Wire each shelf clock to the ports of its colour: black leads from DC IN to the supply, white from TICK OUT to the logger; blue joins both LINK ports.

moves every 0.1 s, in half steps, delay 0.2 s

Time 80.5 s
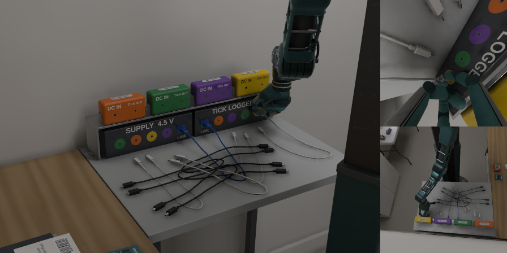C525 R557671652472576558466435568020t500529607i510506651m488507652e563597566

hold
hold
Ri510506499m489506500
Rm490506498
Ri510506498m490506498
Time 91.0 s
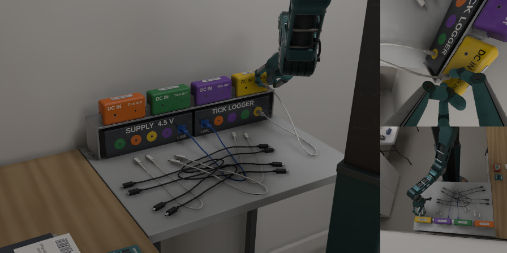C525 R559646652470579554463438569031t500530606i518510652m482510652e564596568

hold
hold
R505502492
R509506483
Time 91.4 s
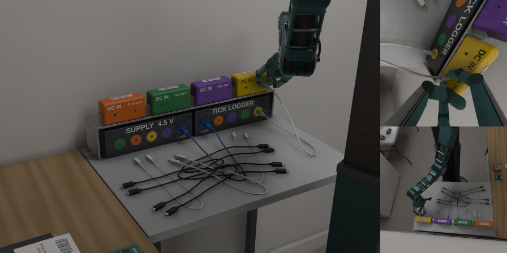C525 R559646652470579554463438569027t500530606i516509652m485509652e564596568

R512508477
R511506479
R507502487
hold
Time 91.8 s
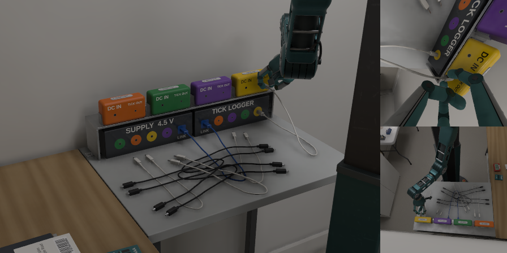C525 R561647650470579554463438569027t500529606i516509652m485509652e564597565

hold
hold
Ri491495500m510494498
R500500500i480488487m521488487
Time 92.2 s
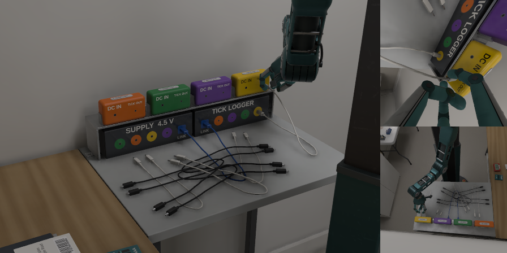C525 R562648648470579554463438569027t500530606i516509652m485509652e565598564

Ri480488487m520488487
Ri480489486m520489485
Ri480489485m519489485
hold
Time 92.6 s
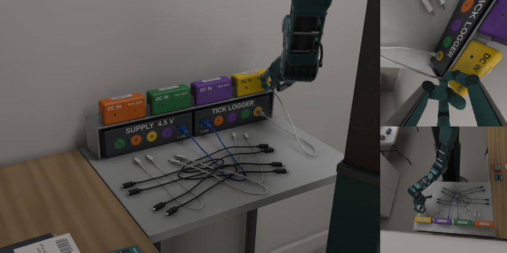C525 R562648648470578554463438569016t500529606i509505650m492505649e565598564

hold
Rt500500499
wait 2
R500500500
R498500502
R496498504
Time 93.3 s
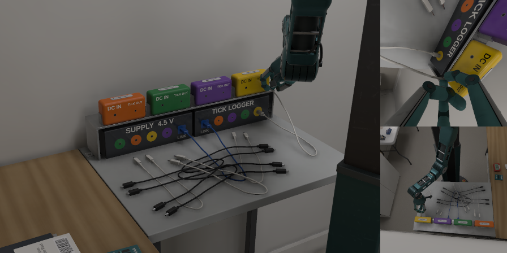C525 R562648648470579554463438569016t500529605i509505650m492504649e565598564

R495498508
R493498513
R491498517t500500501
R488496523
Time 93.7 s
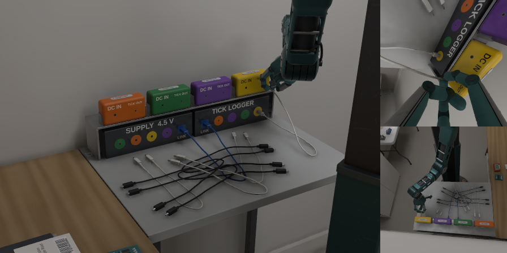C525 R562648648471579554463439570015t500529605i509505649m492504649e564598565

R486496527t500500499
R486496529t500500499
hold
R492496523t500500501
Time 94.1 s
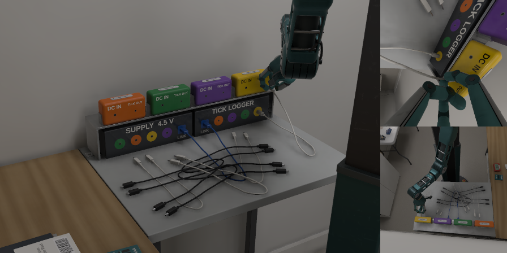C525 R561648649471579553463439570015t500529605i509505649m492505649e564597566

hold
hold
R490496523
R491496519
R495496512
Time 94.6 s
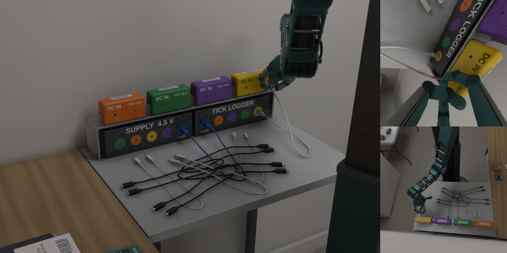C525 R561648650471580553463439570016t500530606i508505649m492505648e564597567

R500498504
R504498496502500500500
R504500494
R504500494
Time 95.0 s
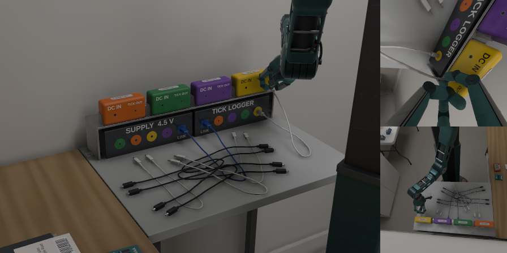C525 R561648649470579554463439570016t500529606i509505649m492505649e564597566

hold
hold
hold
Ri510506499m490506499
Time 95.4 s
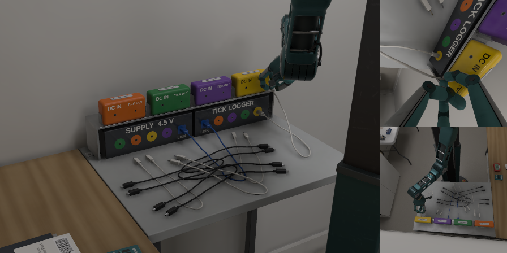C525 R561648649471579554463438569015t500530606i509505649m492505649e564598565

hold
Ri510506498
Ri512507501m488507501
Rt500500499i505503503m495503503
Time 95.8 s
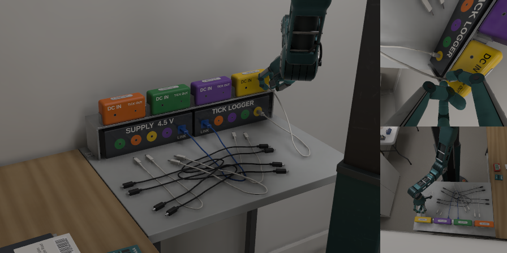C525 R562648649471579554463439570025t500529606i515509648m486508647e564598565

Ri501500504m498501504
Rm502499504
Rt500500501i497498502
hold
